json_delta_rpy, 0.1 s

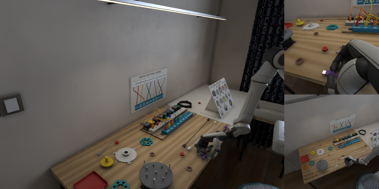R 495 370 7, 3 64 -77, 100 -5 -1, 1, tips 24 49 155, 26 80 157, 9 62 104, -14 57 93, -30 55 84. Base. Camera 284 1260 717, 57 -75 -35, -80 -61 1

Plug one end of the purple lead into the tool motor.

{"arm": {"position": {"x": -0.2, "y": 0.0, "z": 4.5}, "grip": 0.00, "thumb": {"thumb_x": 0.0, "thumb_y": 2.7, "thumb_z": -0.6}, "index": {"index_x": -0.2, "index_y": -2.0, "index_z": 0.3}, "middle": {"middle_x": 0.0, "middle_y": 0.1, "middle_z": -1.4}}}
